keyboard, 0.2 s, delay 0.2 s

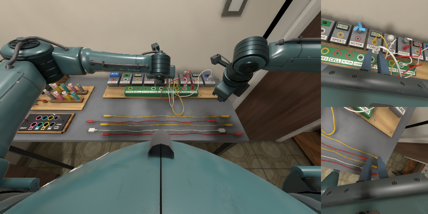R 244 328 309, 20 94 28, 72 -34 61, 17. L 2 341 460, 2 70 71, 100 -1 -2, 16. Base. Head 0 52. Camera 472, 0 79 62, 100 0 0

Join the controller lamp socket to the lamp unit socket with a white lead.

R> d1 L> f13 w1 x16
